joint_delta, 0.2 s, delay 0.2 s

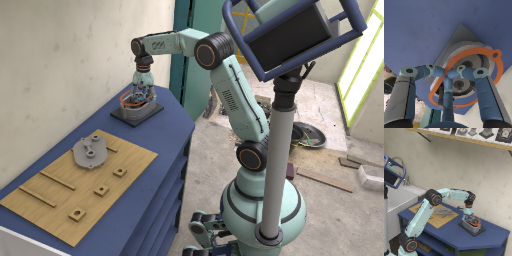R joints 25 22 79 5 70 -12, 479 -220 954, -2 1 -100, 96 -26 -2, 5, tips 0 -15 133, 6 4 133, -7 5 133. Torso joints 153. Base. Camera 86 788 1607, 12 -80 -59, -97 -23 11

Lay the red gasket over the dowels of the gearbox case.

R502499514506485499495t500504498i496498497m503498498 B500500500
